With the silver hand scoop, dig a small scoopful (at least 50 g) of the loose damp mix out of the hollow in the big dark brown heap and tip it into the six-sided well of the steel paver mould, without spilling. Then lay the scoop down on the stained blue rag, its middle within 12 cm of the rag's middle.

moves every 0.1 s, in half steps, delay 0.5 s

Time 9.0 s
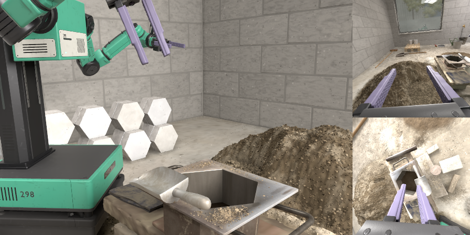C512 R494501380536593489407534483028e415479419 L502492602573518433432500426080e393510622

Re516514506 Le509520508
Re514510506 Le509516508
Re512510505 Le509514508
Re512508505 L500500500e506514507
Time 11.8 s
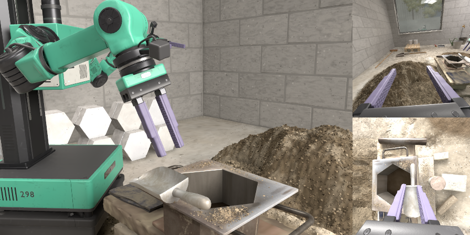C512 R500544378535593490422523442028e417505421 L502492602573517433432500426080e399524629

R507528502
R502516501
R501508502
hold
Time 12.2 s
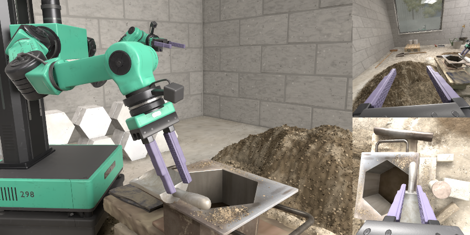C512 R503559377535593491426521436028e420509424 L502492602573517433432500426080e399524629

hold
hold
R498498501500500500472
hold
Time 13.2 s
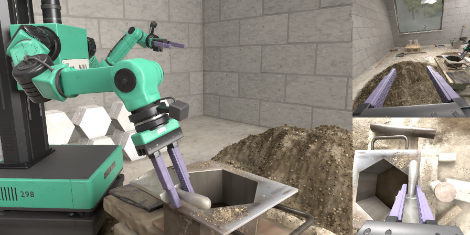C512 R505565378535593490426521436016e423511426 L502492602573517433432500426080e399524629

R494472500499516498500
R489468499500524500500
R482474501500534500500
R478482504500542500500
R474490505500546500500
R474496510500550500500
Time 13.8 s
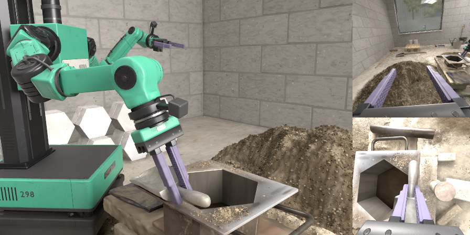C512 R505564378535593489425521438016e422511425 L502492602573517433432500426080e399524629

R471498515502552499500
R469498517502552499500
R469498521501550502500
R470500525501550502500
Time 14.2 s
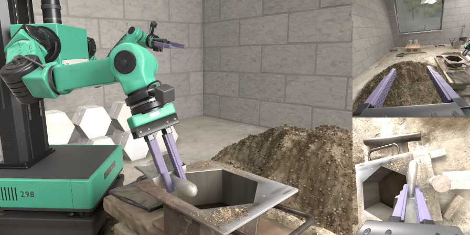C512 R501558378531593481412521458016e417511423 L502492602573517433432500426080e399524629

R471500529502552499500
R471498531502552499500
R472498535501552502500
R474500541501550502500
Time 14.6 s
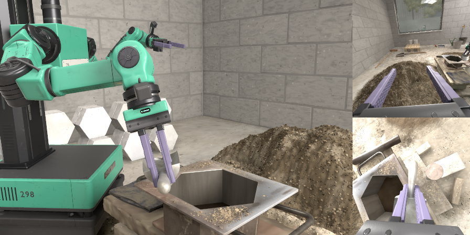C512 R495558380523593470403522495016e412513422 L502492602573517433432500426080e399524629

R476504540502548499500
R479510537502546499500
R485516534502536501500
R489520526501526502500
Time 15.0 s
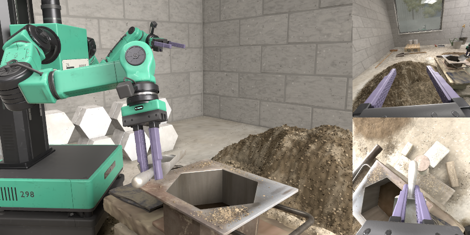C512 R489558386510593464408522532016e412515423 L502492602573517433432500426080e399524629

R492522517500516500500
R496520507500508500500
R499512502
R501506502
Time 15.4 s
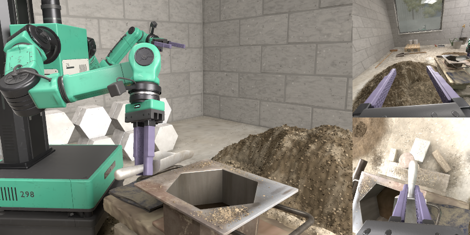C512 R484559395497593463426522563016e414519426 L502492602573517433432500426080e399524629

hold
hold
hold
R498498501500500500512
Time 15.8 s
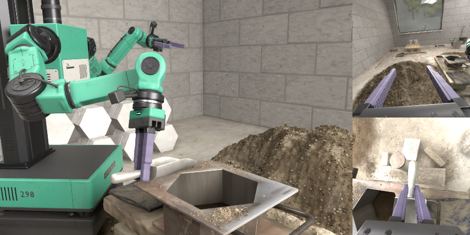C512 R482564398491593464435522573016e416522428 L502492602573517433432500426080e399524629

hold
hold
R499500498
R500500500503500497500
R501500502507500494500
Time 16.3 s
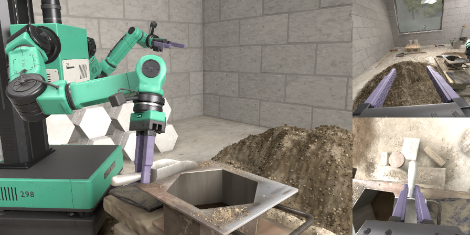C512 R482565399491593464435521573016e416522428 L502492602573517433432500426080e399524629

R501500502514498490500
R501500502523494485500
R501500502529492479500
R501498504534492474500
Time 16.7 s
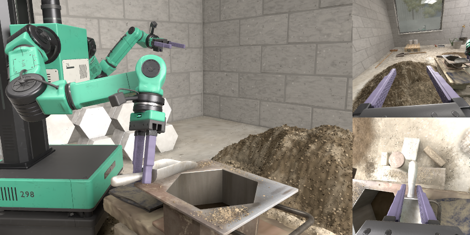C512 R482565399491593464435521573028e416522428 L502492602573517433432500426080e399524629

R501498504536494473500
R501496504538494473500
R501496502537496471500
R499496502537496471500
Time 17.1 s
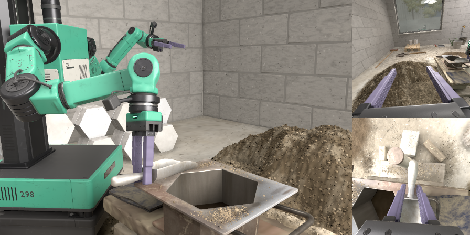C512 R483566399498597475435518574028e412522427 L502492602573517433432500426080e399524629

R499498502537496471500
R499498502537496471500
R499498502534498472500
R501496502530500475500
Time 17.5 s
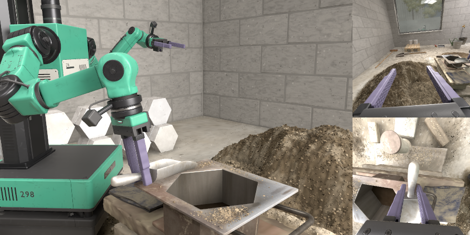C512 R483565400519598502434511575028e404523425 L502492602573517433432500426080e399524629

R501498502526500480500
R498498501517500487500
R498498501509500493500
hold
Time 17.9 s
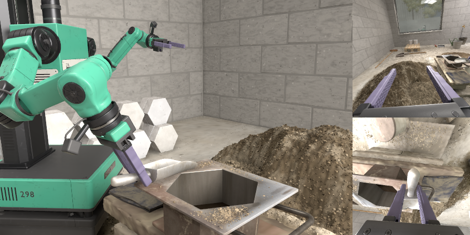C512 R483565400540587529434505575028e401527427 L502492602573517433432500426080e399524629

hold
hold
hold
hold
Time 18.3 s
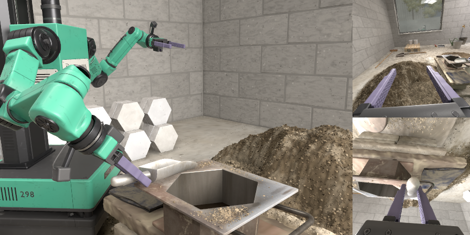C512 R483565400552573545434501575028e401528428 L502492602573517433432500426080e399524629

R499498498
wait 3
R503502503
R506504507
R507502509
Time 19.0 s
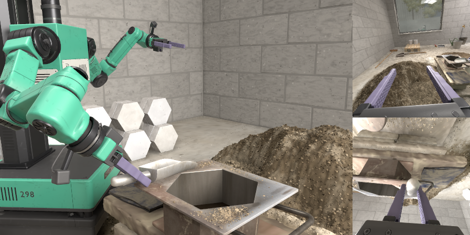C512 R483565400553572546434500575028e402528428 L502492602573517433432500426080e399524629

R507500510
R507500509
R505500505500498500500
R503500503
hold
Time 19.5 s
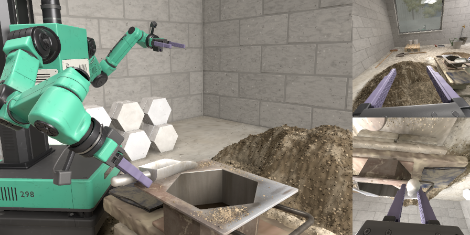C512 R484565401553572546434500575028e402528428 L502492602573517433432500426080e399524629

hold
hold
R500500500500500500472
hold
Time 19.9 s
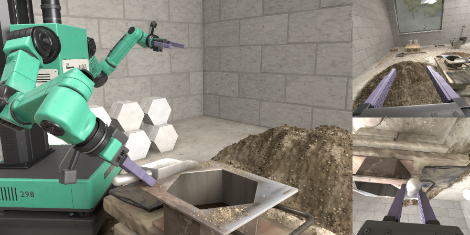C512 R485566402552572546434500575028e403529428 L502492602573517433432500426080e399524629

hold
hold
hold
hold
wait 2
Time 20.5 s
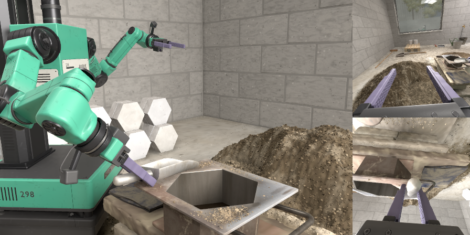C512 R486566403552572546434500575026e403528428 L502492602573517433432500426080e399524629

R500494506
R499486513501502502500
R502474522501504502500
R504466536502506501500
R505466555501508504500
R508466571500508506500
R510470585500510508500
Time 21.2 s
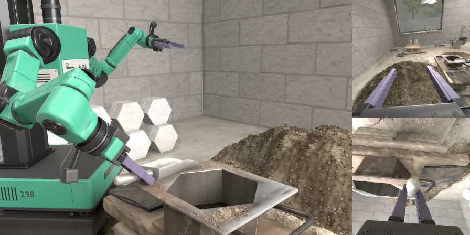C512 R486565403552572546434500575018e403529429 L502492602573517433432500426080e399524629

R510476595499512511500
R511478599497512511500
R512480601499512513500
R512480601499514513500
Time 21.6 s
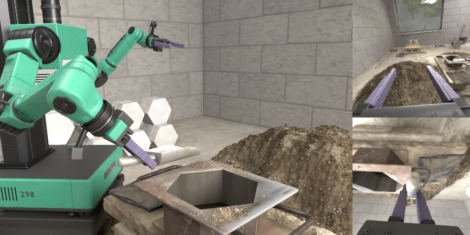C512 R487559413552574542439498579018e399532431 L502492602573517433432500426080e399524629

R512480601499514511500
R512480601499514511500
R512480601501514512500
R514480600501514512500
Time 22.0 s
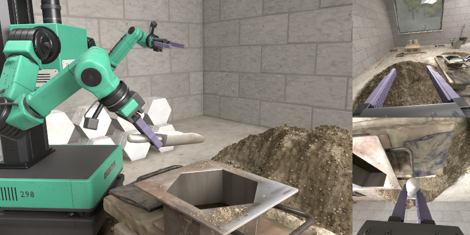C512 R489554434549579535447495585018e396537435 L502492602573517433432500426080e399524629

R514480600501514512500
R514478602501514512500e573488515
R515478604501514512500e575474508
R514480602501514512500e577462507
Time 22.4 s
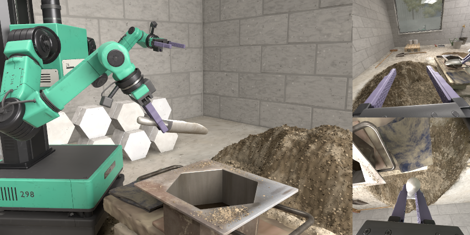C512 R492550456545585528458492590018e400537437 L502492602573517433432500426080e399524629

R516480599503514512500e577458515
R516480601503514512500e581454529
R516480601503514512500e577450536
R516480601503514512500e573446544
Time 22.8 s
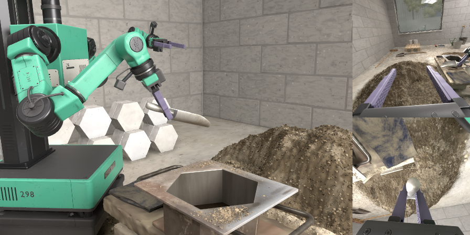C512 R495546475540589524468489594018e414536439 L502492602573517433432500426080e399525629

R516480599505514511500e566450556
R515482589505514511500e553460562
R513484575505512509500e540462553
R509488554504508505500e525472537
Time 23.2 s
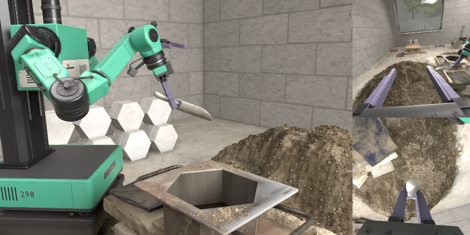C512 R499542501532593518481487597018e433526443 L502492602573517434432500426080e399525629

R505490532
R502494516504502501500
hold
hold
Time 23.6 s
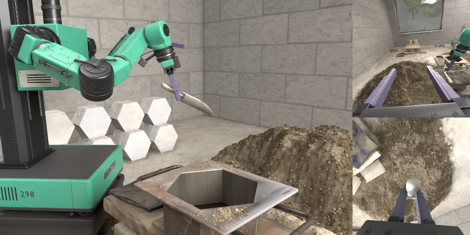C512 R503539521526595516494485599018e447515455 L502492602573517433432500426080e399525629

hold
R498500499 L498500499
R498508499e501510502 L499508498e500510500
R499520498e501522502 L499520498e502522499
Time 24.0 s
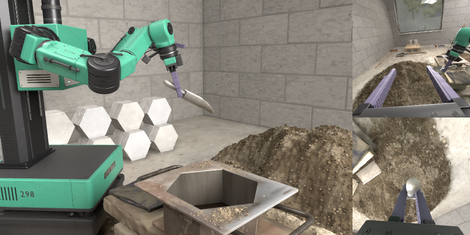C512 R504538527524596517497484599018e451511461 L502492602573517433432500426080e399525629

R500530500e501532502 L500530500e500532500
R500538500e500538500 L498540501e498538499
R499546498e499542498 L498546499e497544497
R499544498e499542498 L498544499e499544498
R498538501e501542502 L498538499e500540500
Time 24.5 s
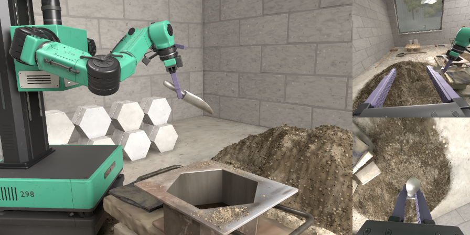C512 R504539527524595517497483599018e451513461 L502494602573517433432500426080e399526629

R498536501e501540502 L498536499e501538502
R499538498e500540500 L499538498e501540502
R499540498e500540500 L499540498e502542499
R499536498e501538502 L498536501e502540499
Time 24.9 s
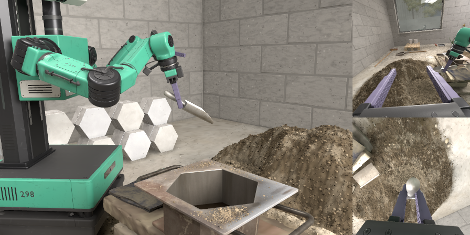C512 R504549527524596517497483599018e450521461 L502503602573517433432500426080e399534629

R499536498e501538502 L498536501e500538500
R500536500e501538502 L499536498e501536502
R498536501e501538502 L499536498e501538502
R498536501e501540502 L498538499e500540500
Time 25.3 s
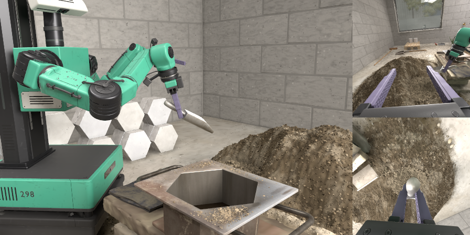C512 R504558527524595517497483599018e450530461 L502512602573517433432500426080e399543629

R499536498e500540500 L498538499e500540500
R499538498e500540500 L499538498e500540500
R500536500e501538502 L500534500e501538502
R500536500e501538502 L498534501e501538502
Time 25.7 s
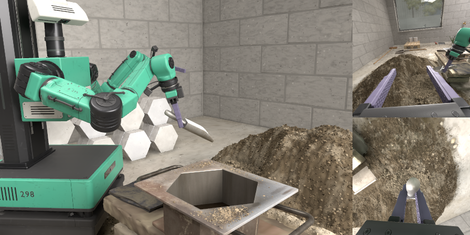C512 R504567527524596517497483599018e450539461 L502521602573517433432500426080e399552628

R498538499e500538500 L498538499e500540500
R498534499e500538500 L499536498e500538500
R500526500e503532503 L500526500e503532503
R500514500e503522503 L498514501e504522505
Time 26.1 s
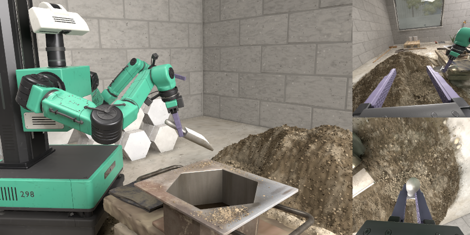C512 R504576527524595517497483599018e450548461 L502530602573517433432500426080e399561628

L498504499e503510503
hold
L499498498
hold
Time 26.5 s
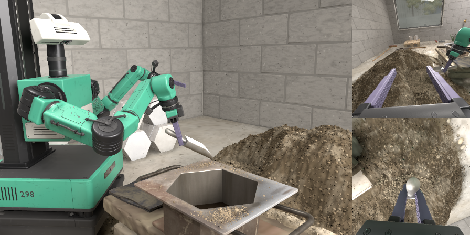C512 R504584527524595517497483599018e450556461 L502538602573517433432500426080e399569628

hold
R506508500
R515520500499500498500
R526534503
R534542503
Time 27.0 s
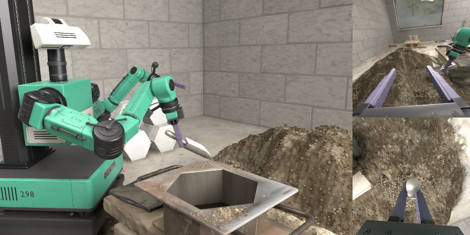C512 R504585527524595517497483599018e451559461 L502539602573517433432500426080e399572629

R538544504
R538542504501500496500
R539538506500500494500
R543534504500500492500
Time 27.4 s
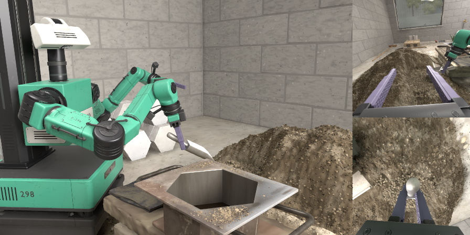C512 R506588527525595517497484599018e451560462 L502539602573517433432500426080e399572629

R545532504502500491500
R547528503502500491500
R549524503501502489500
R552520502501502489500
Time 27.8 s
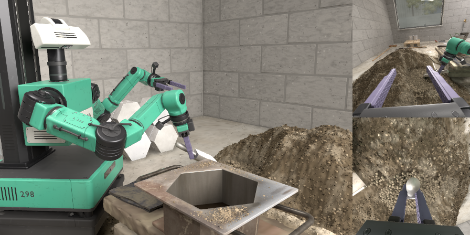C512 R514598528526595517497484599018e451561465 L502539602573517433432500426080e399572629

R552518502501502489500
R552514502501502487500
R549508503501502487500
R543506504501502489500
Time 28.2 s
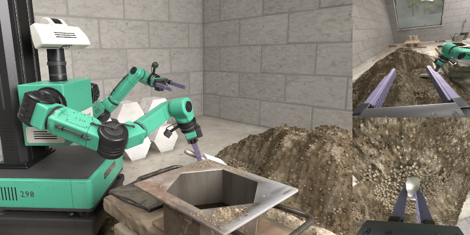C512 R523604530531593518494483598018e451562469 L502539602573517433432500426080e399572629

R541502505501502489500
R538502504501500489500
R536500502501500489500
R530498502502502491500
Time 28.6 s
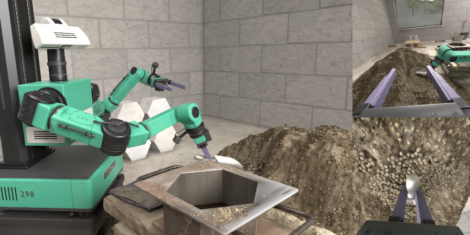C512 R534607531538591519493483598018e452561474 L502539602573517433432500426080e399572629

R523496500502502493500
R518496499500502494500
hold
hold
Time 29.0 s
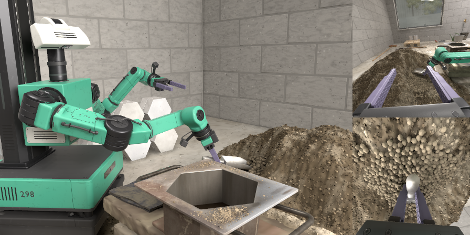C512 R542608532544588519492482598017e453559480 L502539602573517433432500426080e399572629

hold
hold
hold
hold
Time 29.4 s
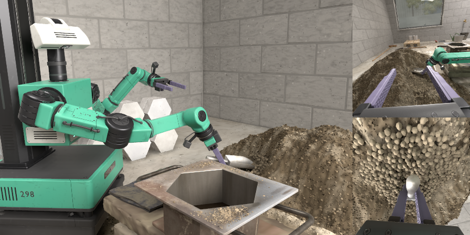C512 R545608533547586520492482598017e453558483 L502539602573517433432500426080e399572629

hold
hold
hold
hold
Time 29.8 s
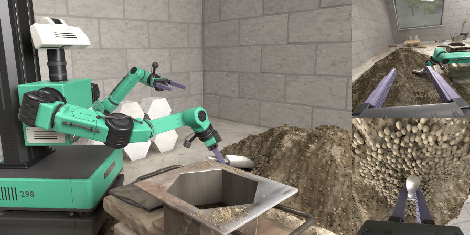C512 R546608532547586520492482598017e453558483 L502539602573517433432500426080e399572629

hold
hold
hold
hold
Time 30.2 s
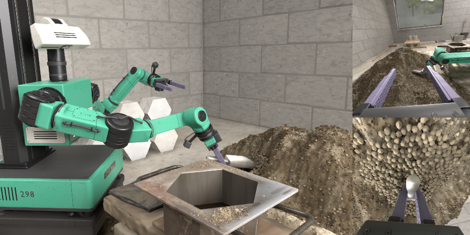C512 R546608532547586520492482598017e453558483 L502539602573517433432500426080e399572629

hold
hold
hold
hold
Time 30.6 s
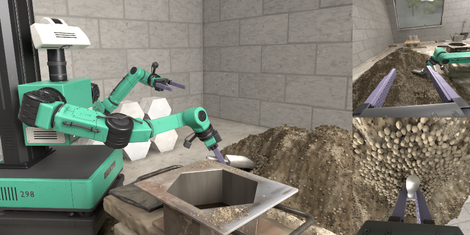C512 R546608532547586520492482598017e453558483 L502539602573517433432500426080e399572629

hold
hold
hold
hold
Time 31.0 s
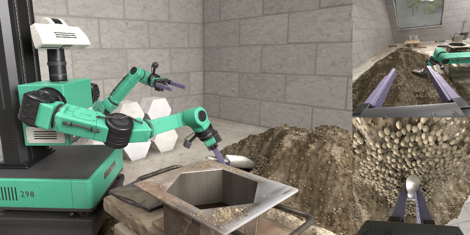C512 R546608532547586520492482598017e453558483 L502539602573517433432500426080e399572629

hold
hold
hold
hold
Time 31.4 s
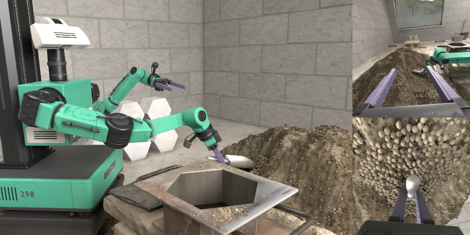C512 R546608532547586520492482598017e453558483 L502539602573517433432500426080e399572629

hold
hold
hold
hold
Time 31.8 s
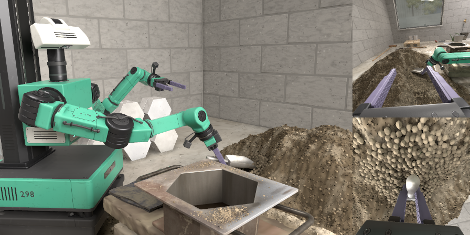C512 R546608532547586520492482598017e453558483 L502539602573517433432500426080e399572629

hold
hold
hold
hold
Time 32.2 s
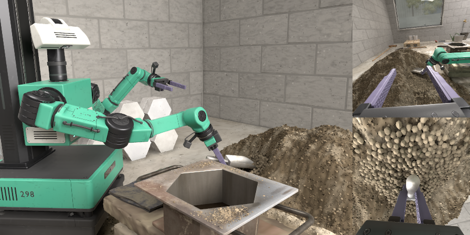C512 R546608532547586520492482598017e453558483 L502539602573517433432500426080e399572629

hold
hold
hold
hold
